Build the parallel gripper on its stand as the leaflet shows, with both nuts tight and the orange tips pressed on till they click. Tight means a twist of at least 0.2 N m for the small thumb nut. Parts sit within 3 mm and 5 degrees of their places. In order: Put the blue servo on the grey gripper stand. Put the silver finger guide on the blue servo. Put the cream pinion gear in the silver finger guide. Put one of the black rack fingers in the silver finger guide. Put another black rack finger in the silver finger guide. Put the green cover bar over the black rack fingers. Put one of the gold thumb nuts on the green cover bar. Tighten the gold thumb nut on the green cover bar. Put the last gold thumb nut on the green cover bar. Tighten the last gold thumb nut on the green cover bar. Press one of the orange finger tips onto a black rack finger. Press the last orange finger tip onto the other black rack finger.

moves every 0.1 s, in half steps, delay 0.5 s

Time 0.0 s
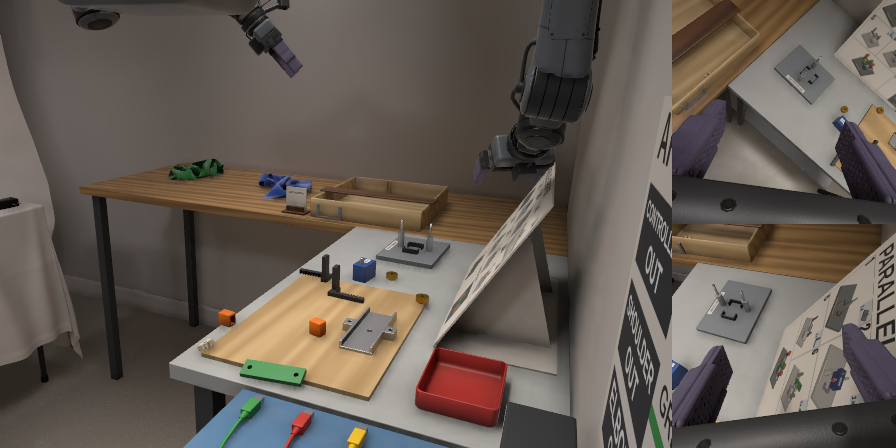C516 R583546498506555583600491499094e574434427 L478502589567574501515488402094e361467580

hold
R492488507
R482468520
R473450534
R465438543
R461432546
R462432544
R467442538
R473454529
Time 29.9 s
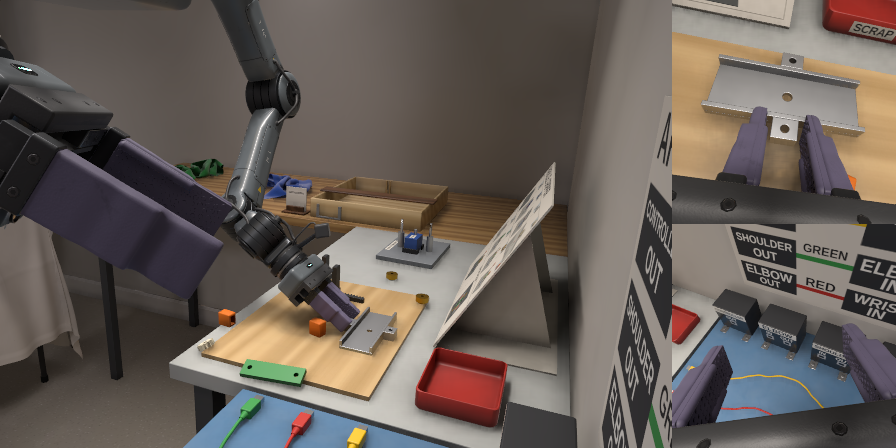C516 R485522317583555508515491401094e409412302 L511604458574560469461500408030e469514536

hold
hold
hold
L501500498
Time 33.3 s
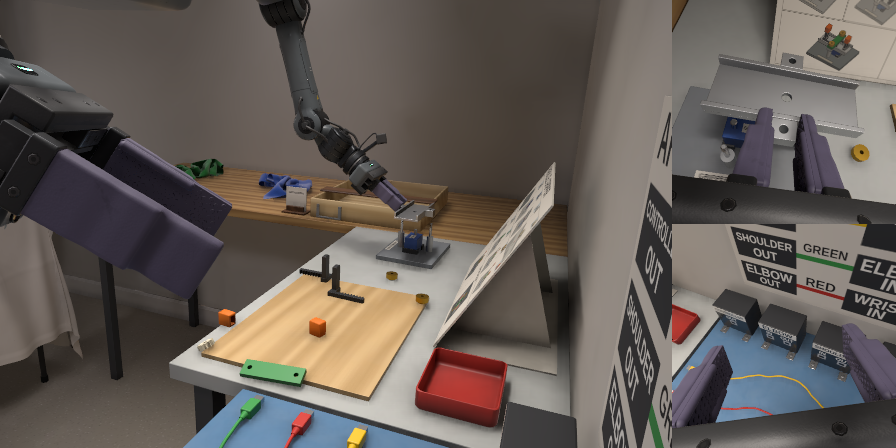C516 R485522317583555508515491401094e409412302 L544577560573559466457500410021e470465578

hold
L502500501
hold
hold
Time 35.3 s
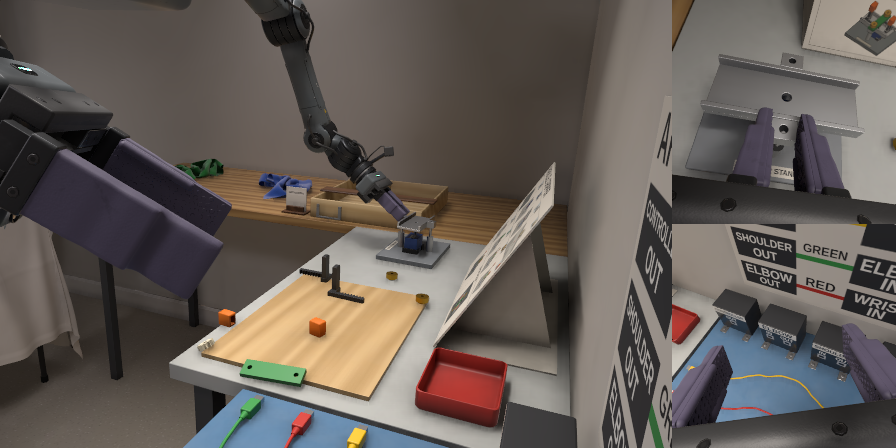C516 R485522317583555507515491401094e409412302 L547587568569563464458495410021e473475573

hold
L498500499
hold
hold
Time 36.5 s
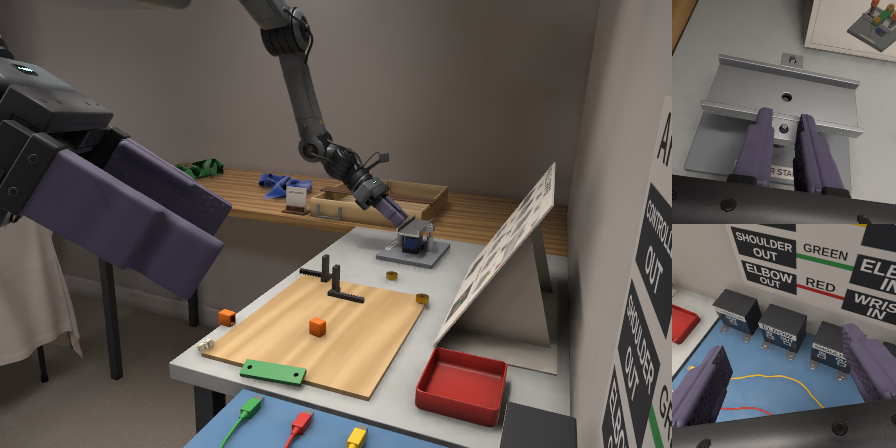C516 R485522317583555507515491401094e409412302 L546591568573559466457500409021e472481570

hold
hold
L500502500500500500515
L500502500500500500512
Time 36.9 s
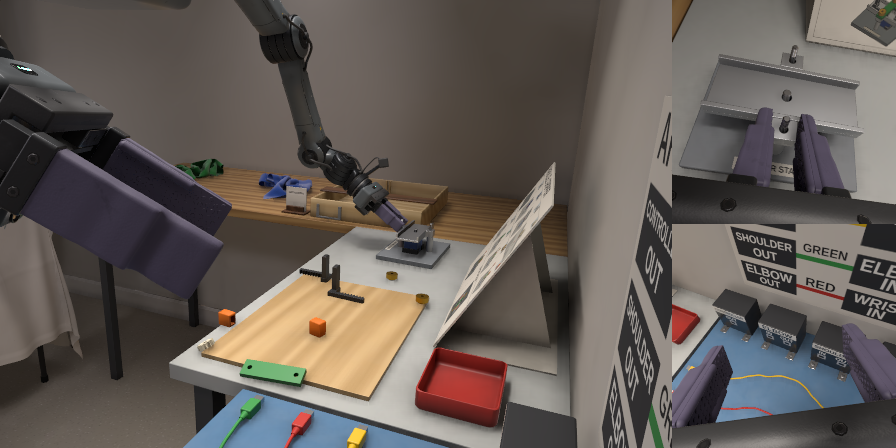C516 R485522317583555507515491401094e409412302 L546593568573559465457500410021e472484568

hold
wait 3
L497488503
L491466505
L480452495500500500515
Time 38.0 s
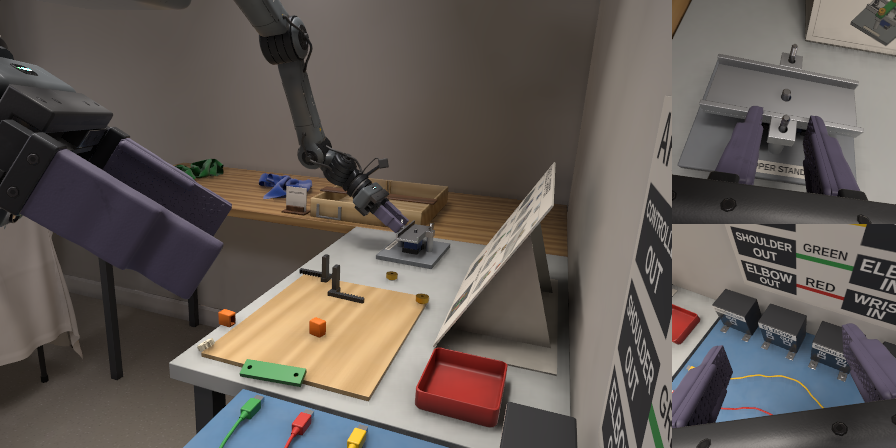C516 R485522317583555508515491401094e409412302 L545590568573559466458500409033e472480571

L430496414
L430500413497502497500
L433500412498502495500
L430502413
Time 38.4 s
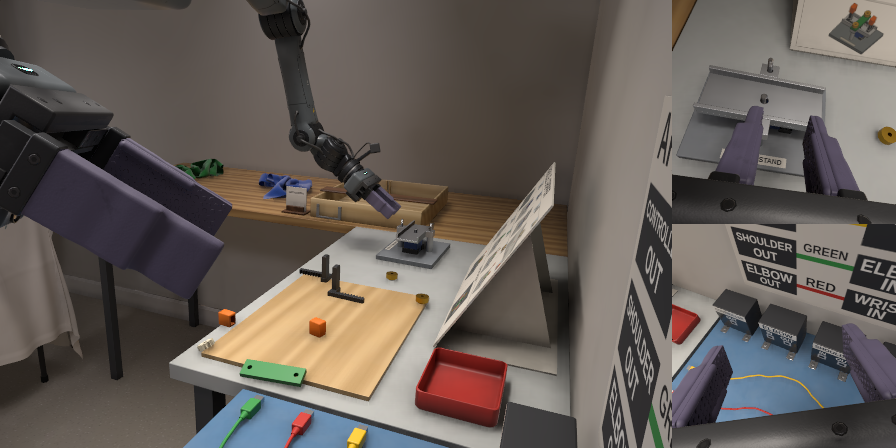C516 R485522317583555508515491401094e409412302 L537582561574558466458500409049e469468578

L432502413497500497500e498536486
L432502413497500497500
L433502412498500495500
L430502413
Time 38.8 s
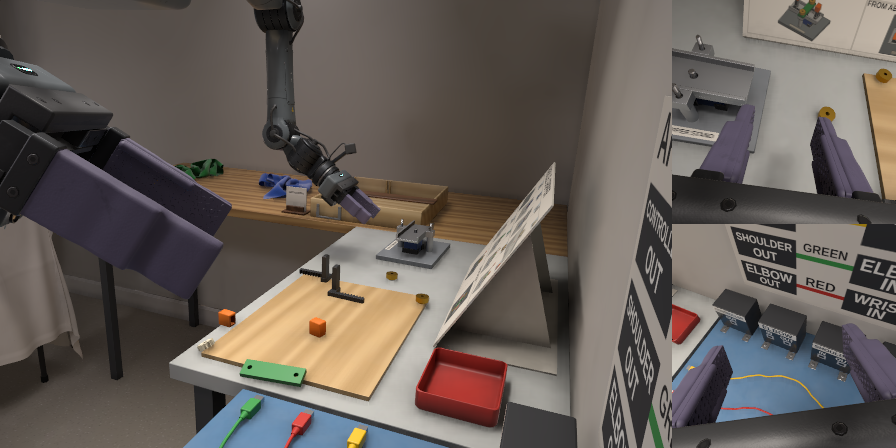C516 R485522317583555507515491401094e409412302 L519581539575556465458501409049e467470578

L432504413498500495500
L434504414e466562469
L431504411499500497500e445560472
L432504413498500495500e429558472
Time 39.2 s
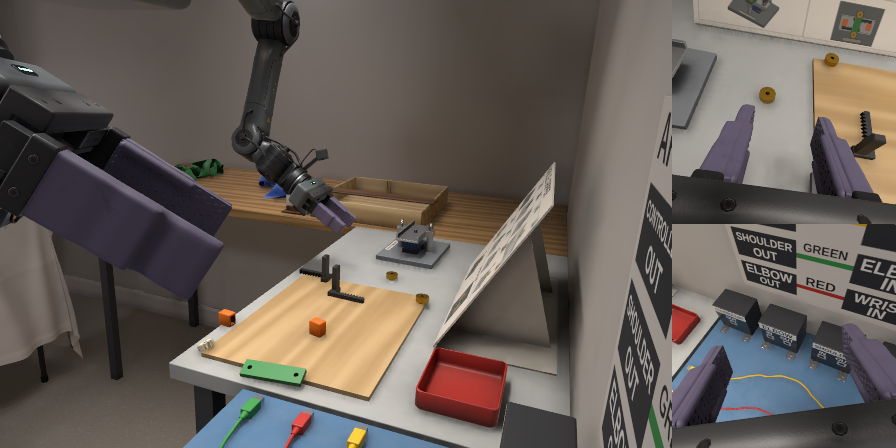C516 R485522317583555507515491401094e409412302 L504582520577554465458501409049e465479574

L432504413e421554466
L432504413500500496500e415548460
L432506413500500496500e411546454
L432506413497500497500e411542450
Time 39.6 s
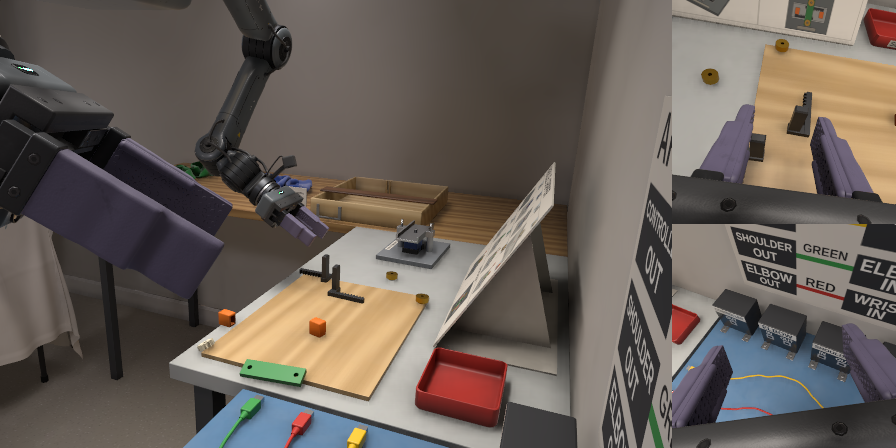C516 R485522317583555507515491401094e409412302 L491582503578552465458501409049e457492568

L432506413497500497500e419538442
L432508413499502497500e429536434
L432508413499502497500e425528428
L434510414499500497500e424522423
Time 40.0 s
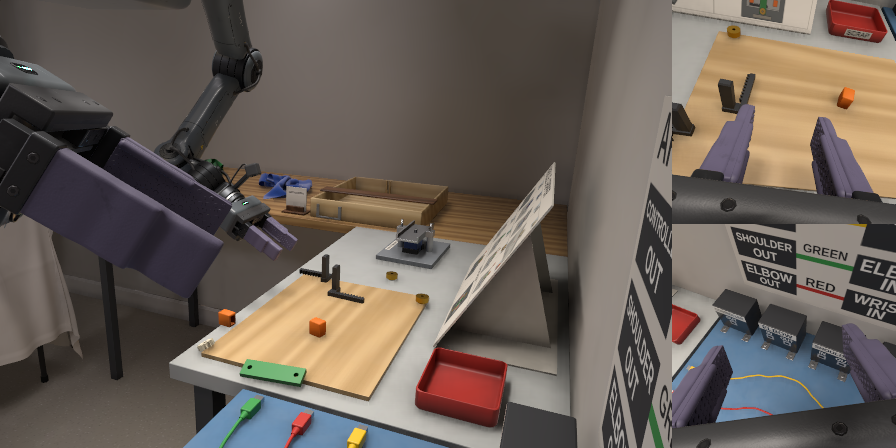C516 R485522317583555508515491401094e409412302 L476583484580549464458502409049e438503559

L434516414499500497500e422516415
L441524422e436514415
L453534436
L473540459500500500500
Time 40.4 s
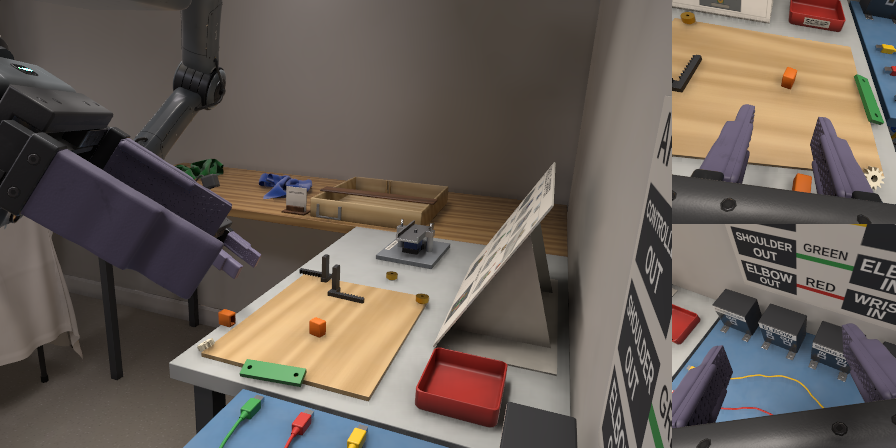C516 R485522317583555507515491401094e409412302 L459585462581546463458502409049e421511544

L491540481
L500530496
L502514501
L500504500500500500500
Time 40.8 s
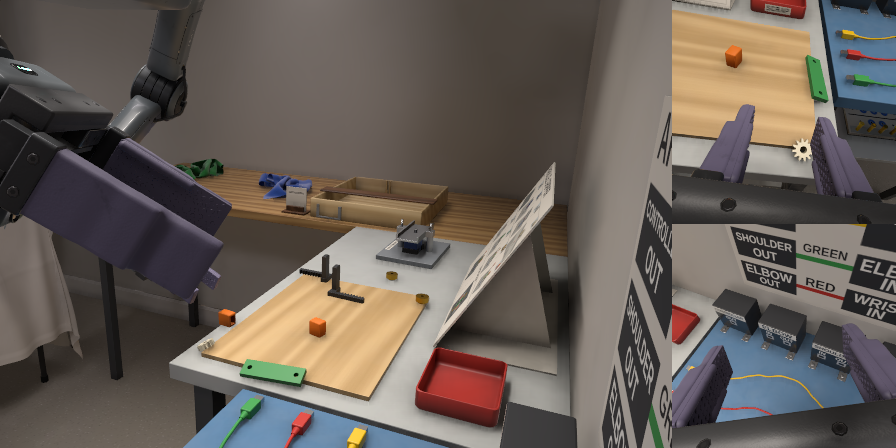C516 R485522317583555507515491401094e409412302 L447589447582545463458502409049e407514526

L500500500
hold
hold
L513506495
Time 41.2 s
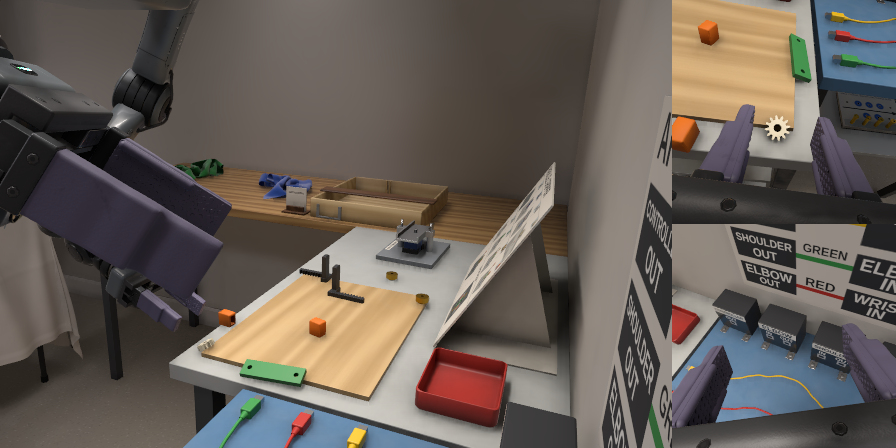C516 R485522317583555507515491401094e409412302 L445596443582545463458502409049e406516519

L527512490
L532520488502500501500
L526528492
L518528495
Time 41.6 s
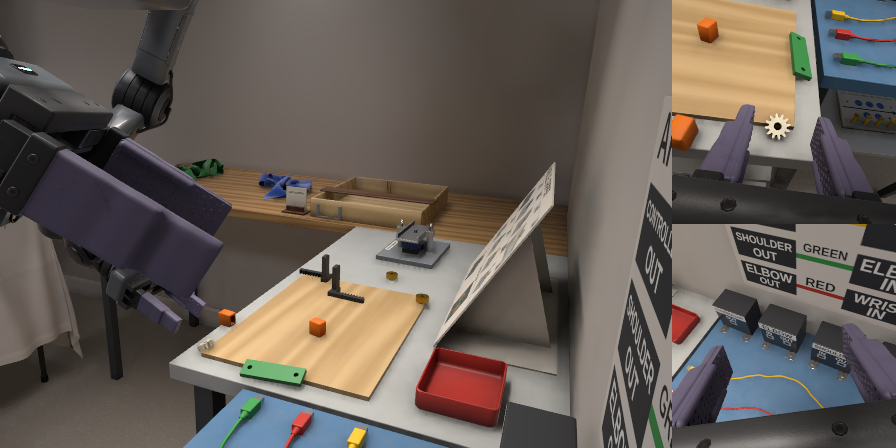C516 R485522317583555508515491401094e409412302 L445597443582544463458503409049e406516519

L511522496499498502500
L503512497
L500504500
hold
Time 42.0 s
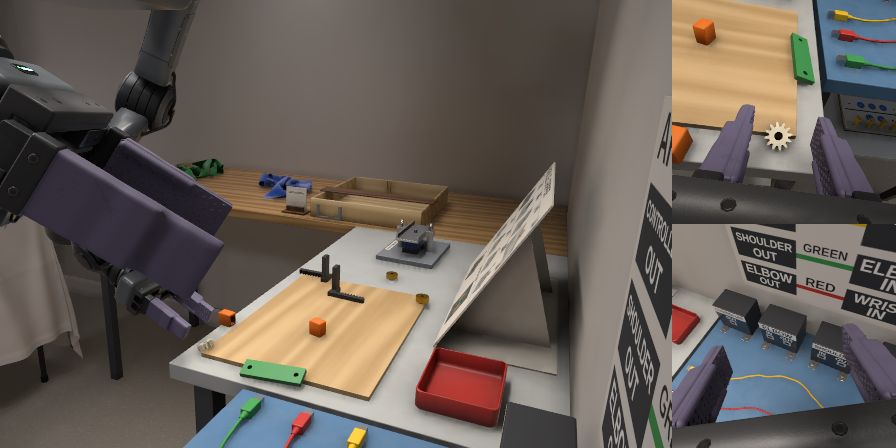C516 R485522317583555507515491401094e409412302 L451601441582545464458503409049e409518516

L500500500500500500460
L498500499500500500460
L500500500500500500460
L500500500500500500460
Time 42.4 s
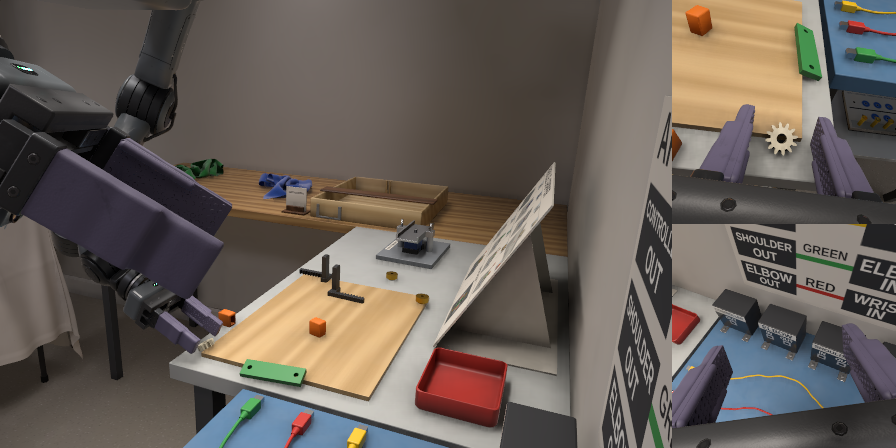C516 R485522317583555507515491401094e409412302 L453604440582545464459503409049e410518513

L500500500500500500471
hold
hold
hold
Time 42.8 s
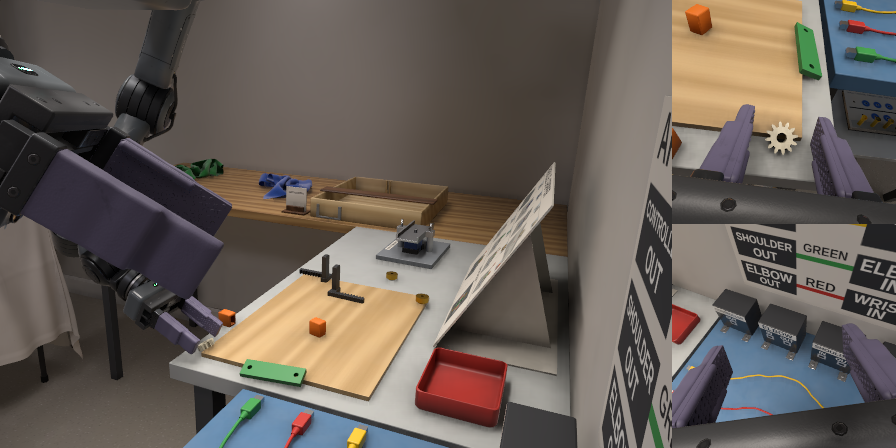C516 R485522317583555507515491401094e409412302 L453604440582545464459503409029e410518513

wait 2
L500484500
L500464500
L504448506502500501500
L511440514501500503500
L533448538501498503500
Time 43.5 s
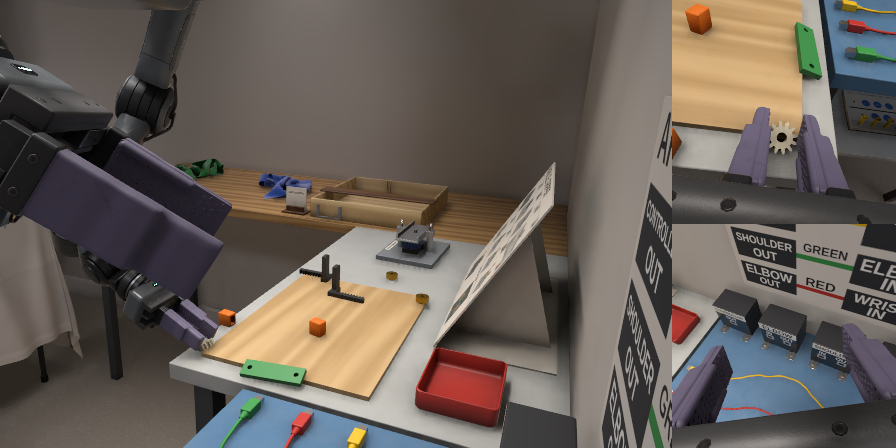C516 R485522317583555507515491401094e409412302 L453604440582545464459503409026e410518513

L556464564503496503500
L568476578502496505500
L569482580501496507500
L569488580503496508500
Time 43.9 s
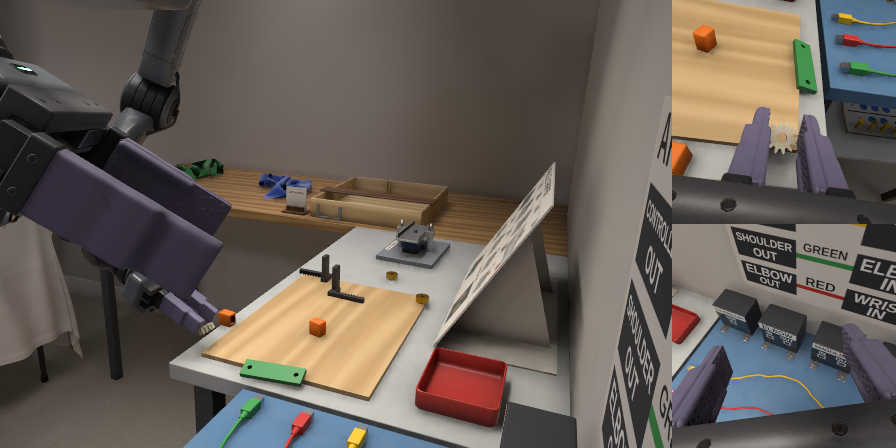C516 R485522317583555508515491401094e409412302 L453594441581547465459503409026e410517523

L569490580503496508500
L569490580503496508500
L568492582503496508500
L569494583504494511500
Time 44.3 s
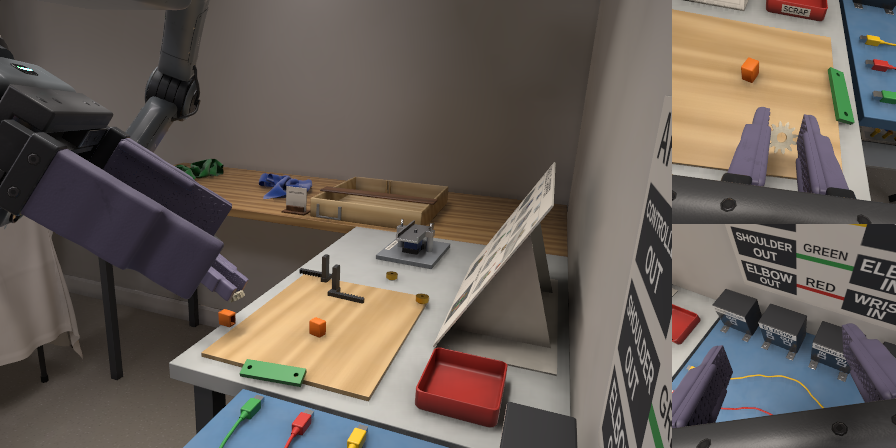C516 R485522317583555508515491401094e409412302 L467587457580551468461502408026e419512541

L569494580504494511500
L569494580504494511500e561450555
L568496582504494511500e561444553
L569496583503496512500e555440548
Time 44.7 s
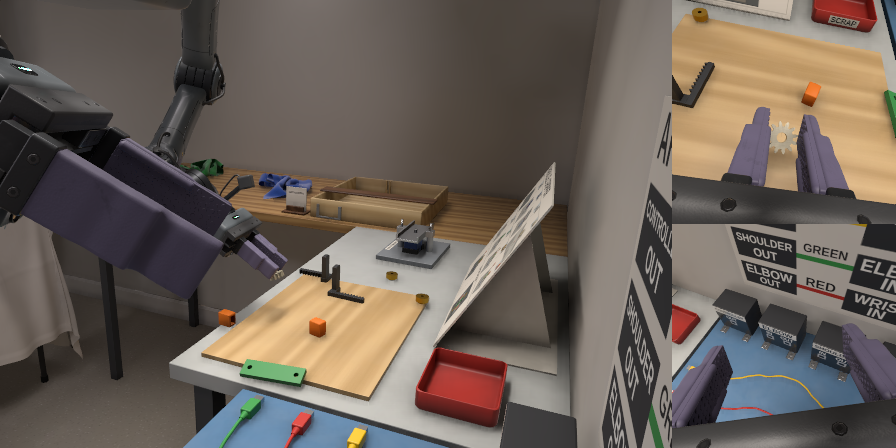C516 R485522317583555508515491401094e409412302 L484585477577558472464502407026e429505556

L567496580501496512500e550438543
L567494580501494512500
L568496582504494511500
L568496582504494511500
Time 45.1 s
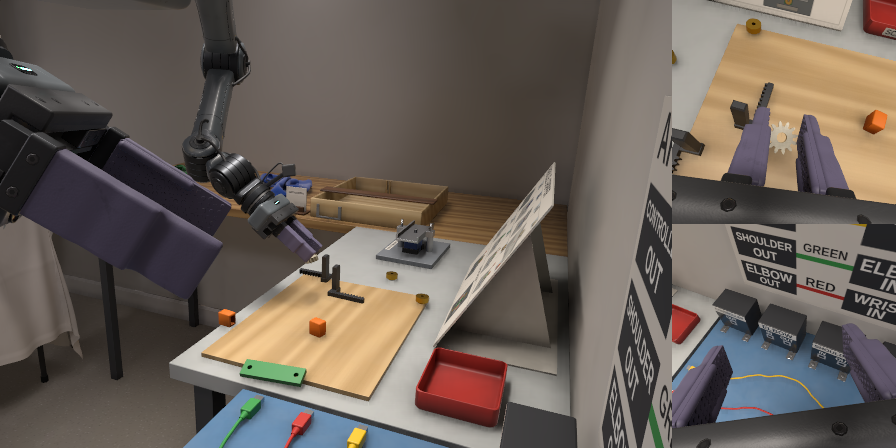C516 R485522317583555508515491401094e409412302 L497584493573564477468502405026e441494568

L568496582503494512500
L568496582503496512500
L568496582502496510500
L566498581502494510500
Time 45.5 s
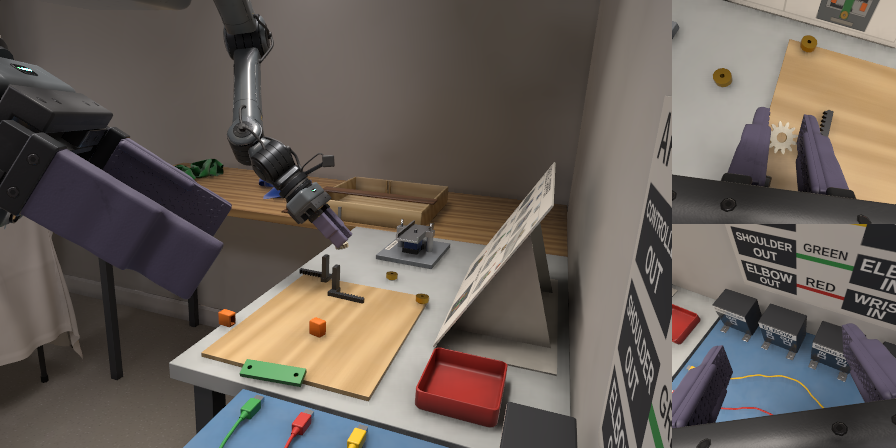C516 R485522317583555508515491401094e409412302 L514583513568571482472501404026e452480576

L567500580501494512500
L569498580502496510500
L568498582503496508500
L567502580500496509500
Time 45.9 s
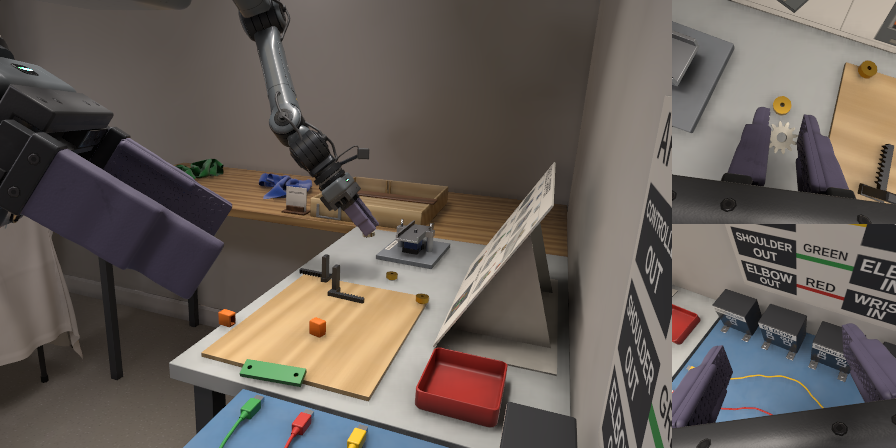C516 R485522317583555508515491401094e409412302 L529583532562577485476501403026e460469580

L566504577501496507500
L557510568502498505500
L545518554500498504500
L527526532
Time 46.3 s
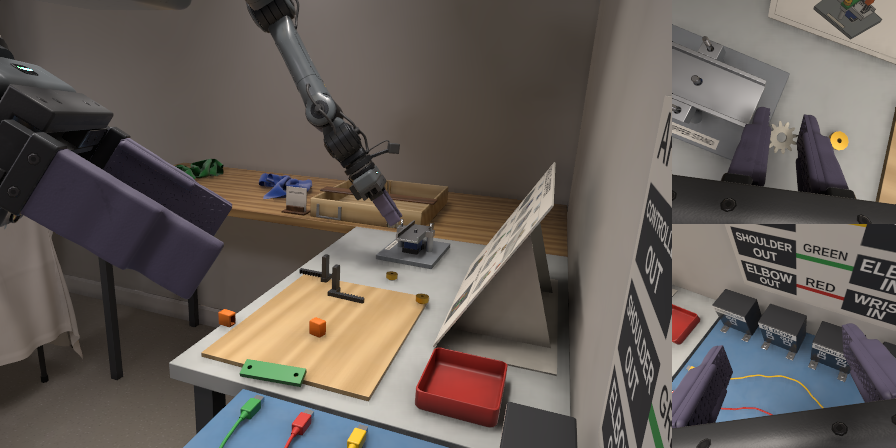C516 R485522317583555508515491401094e409412302 L542582547558581488479501402026e464465580

L510530511
L501522503502500501500
hold
hold
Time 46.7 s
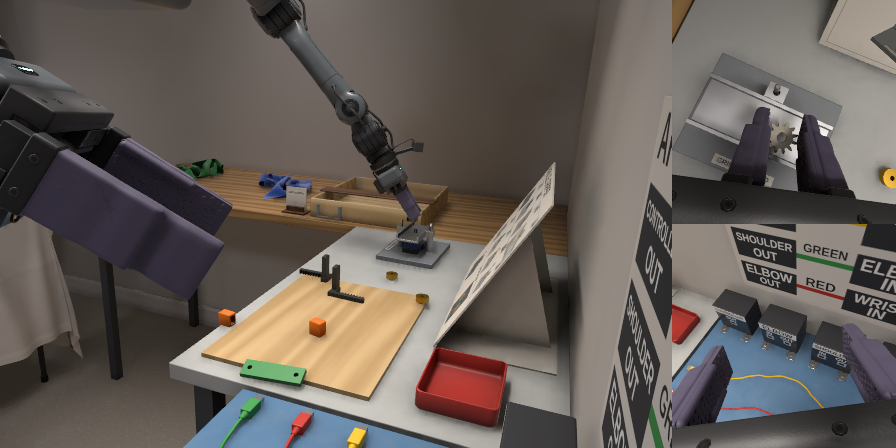C516 R485522317583555507515491401094e409412302 L556585563554583489481499402026e467470577

hold
L500502500495498502500
L499506502492498503500
L499506502
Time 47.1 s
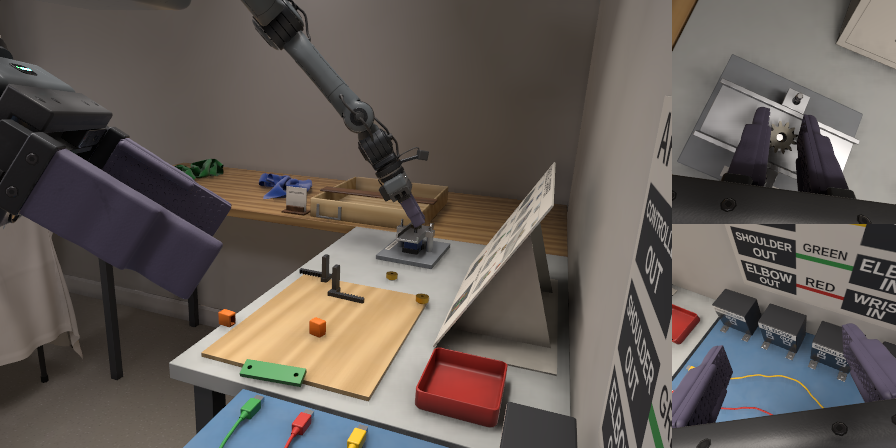C516 R485522317583555507515491401094e409412302 L556589564554584490481500402026e468475575

L500506500
L500504500
L500504500
L498506499
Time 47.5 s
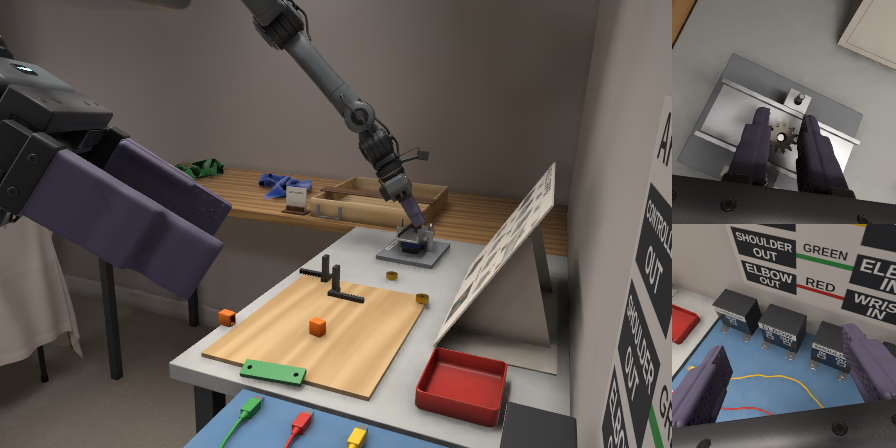C516 R485522317583555507515491401094e409412302 L556590564553584487482496402026e468475575

L498508499
hold
hold
hold
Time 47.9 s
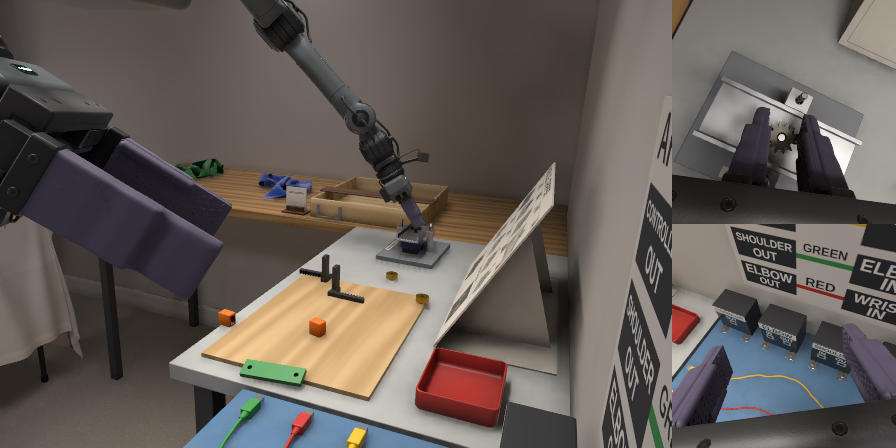C516 R485522317583555507515491401094e409412302 L556591564553584487482496402026e468476574

L500502500
L500506500
L500506500
L500504500498500499515
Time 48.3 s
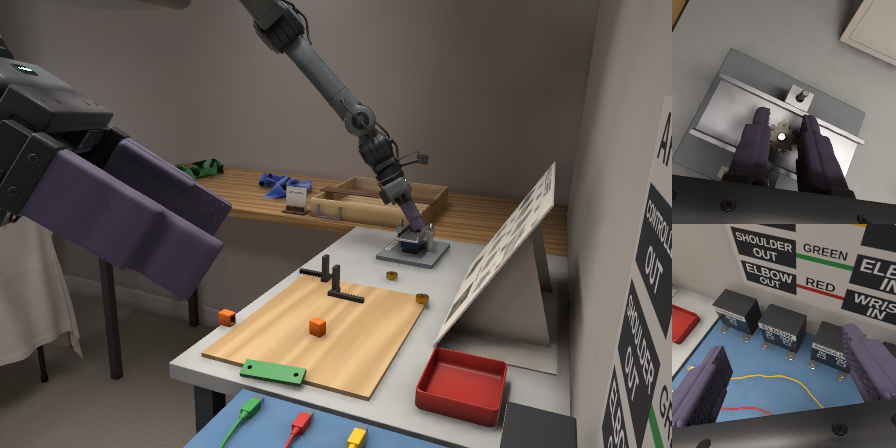C516 R485522317583555507515491401094e409412302 L556592564553584487482496402026e468477574

L500506500498500499513
hold
hold
L500496500
L495478502
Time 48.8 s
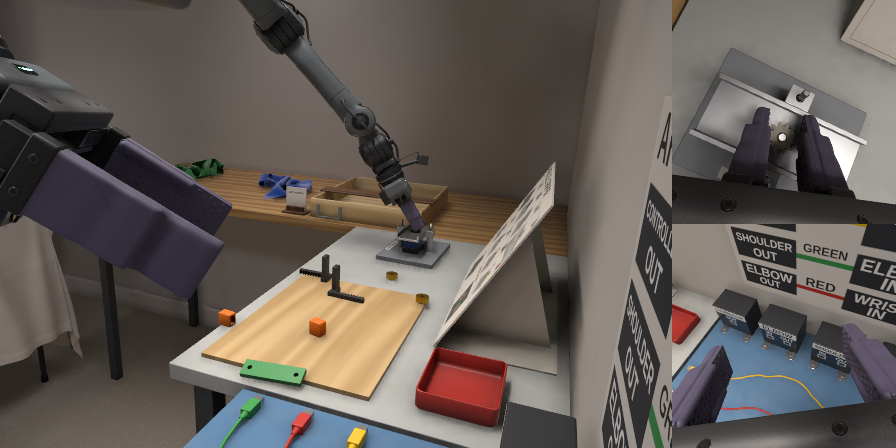C516 R485522317583555508515491401094e409412302 L556592564553584487482496402026e468477574

L486462498
L464462479502502496500
L441476455501506494500
L424488440497508492500
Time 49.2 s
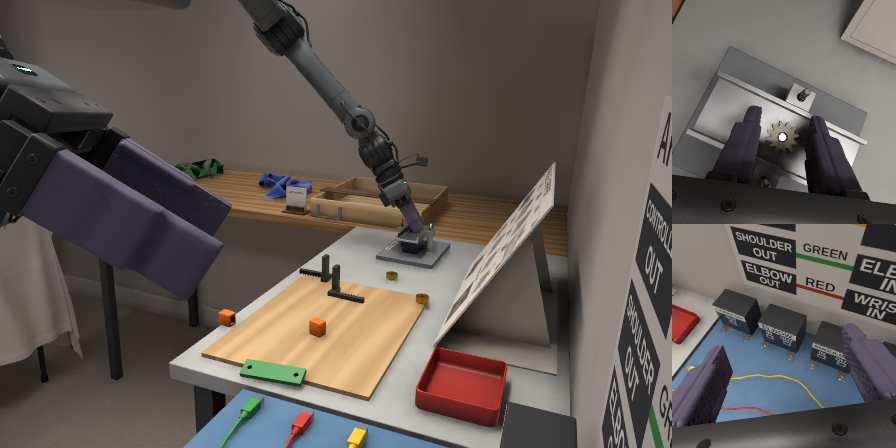C516 R485522317583555507515491401094e409412302 L556592564553584487482495402039e468478573

L420490434497508488500
L417492433498510486500
L417496431498510486500
L419496432498510486500
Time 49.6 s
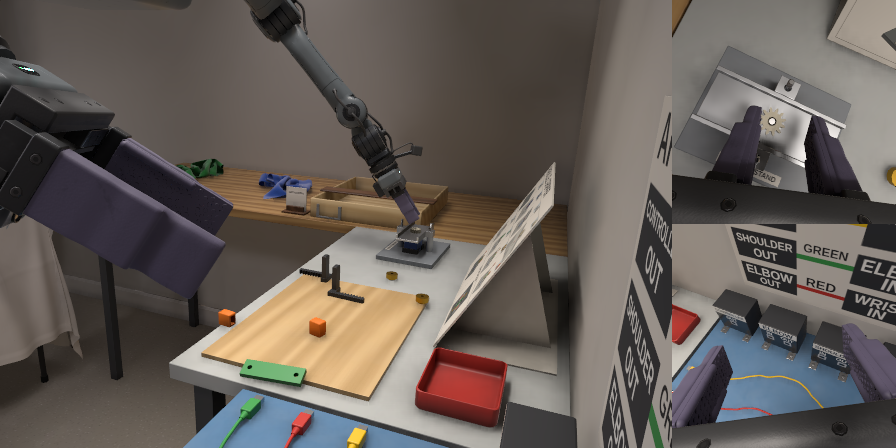C516 R485522317583555508515491401094e409412302 L548585559555583486480497402039e465468579

L417496431498512486500
L416496430496512485500
L418498429496512485500
L418500429498510486500
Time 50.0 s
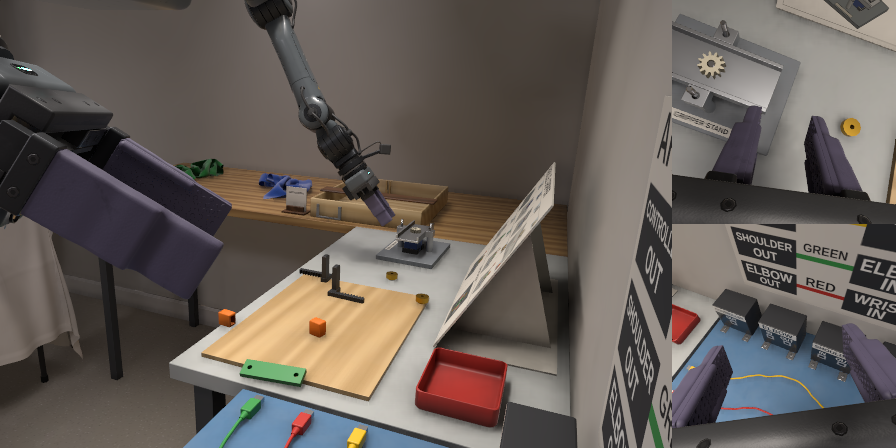C516 R485522317583555508515491401094e409412302 L528583543562576480473498404039e461463582

L421500432497508488500
L430502441498508490500
L444504450497506492500
L464512463
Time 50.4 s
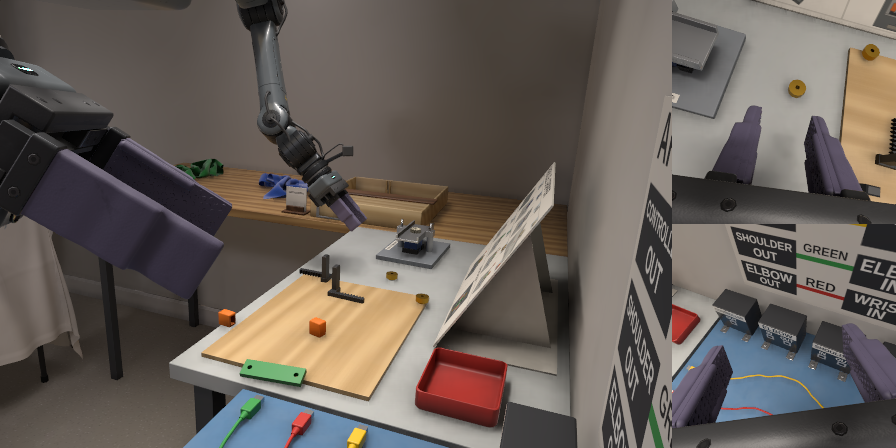C516 R485522317583555507515491401094e409412302 L510582528568569473464499407039e455468581

L481518478499502497500
L493514490
hold
hold
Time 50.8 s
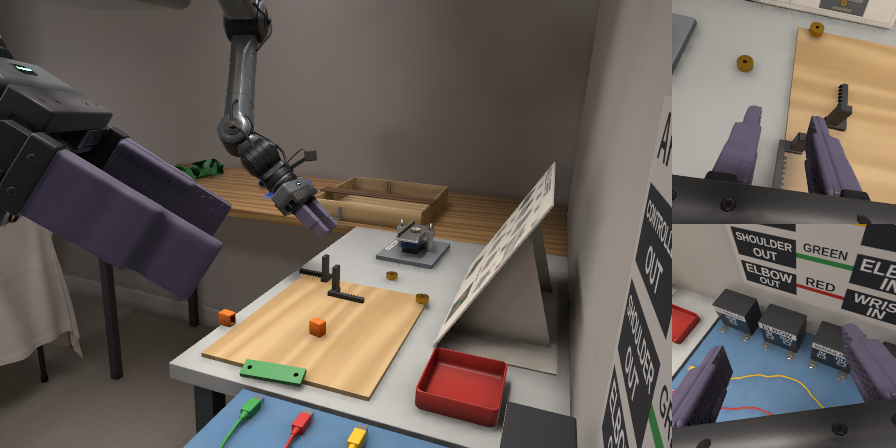C516 R485522317583555507515491401094e409412302 L496583516571564469460500408039e447476579

hold
L505512498
L511526496
L514540493
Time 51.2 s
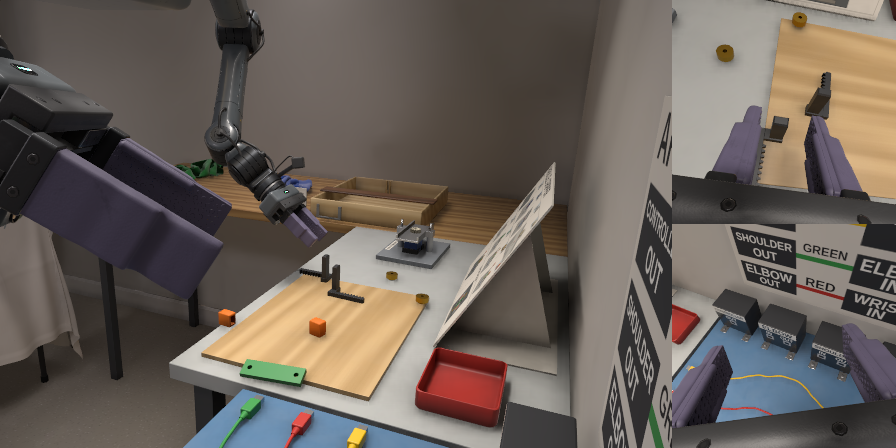C516 R485522317583555507515491401094e409412302 L495585514571563468459500409039e444480577

L516546494
L514546493
L511542494
L506532496
L505522498
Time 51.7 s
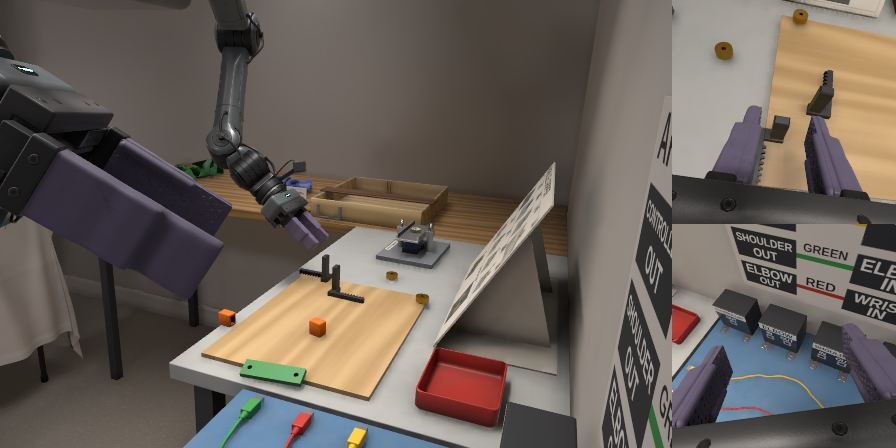C516 R485522317583555507515491401094e409412302 L497591513571563468459500409039e444484575

L502512501
hold
hold
L500500500500500500461
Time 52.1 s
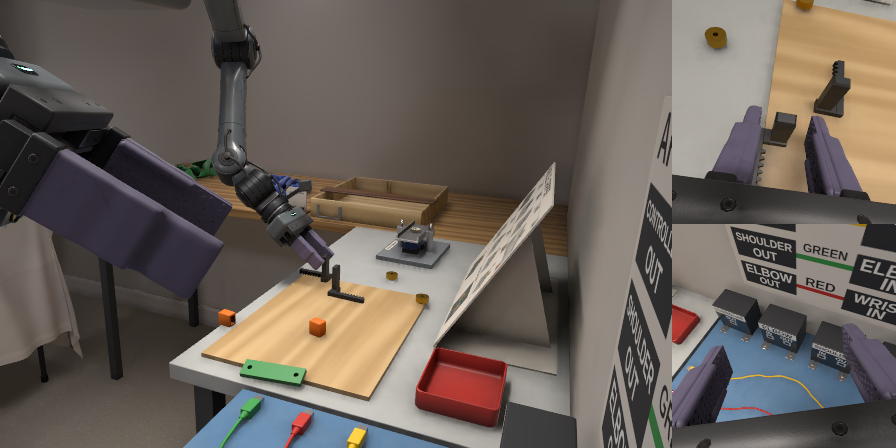C516 R485522317583555507515491401094e409412302 L499599512571563468459500409039e442491570

hold
hold
hold
hold
hold
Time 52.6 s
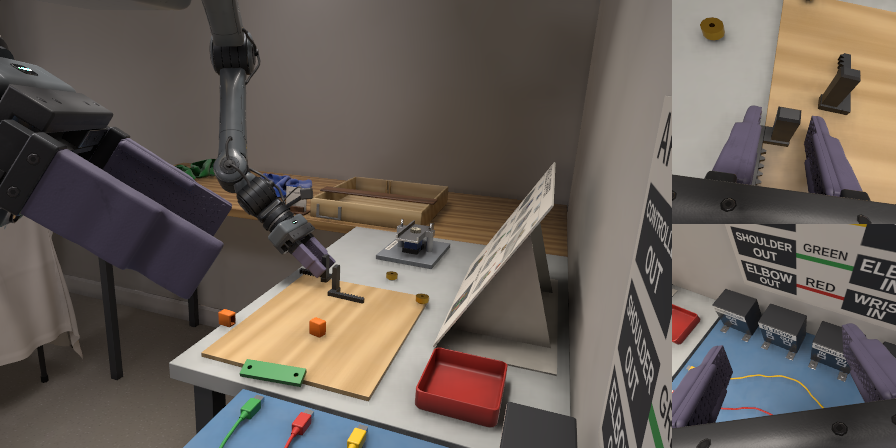C516 R485522317583555507515491401094e409412302 L499601511571563468459500409039e442492569

hold
hold
L502484501
L502464501
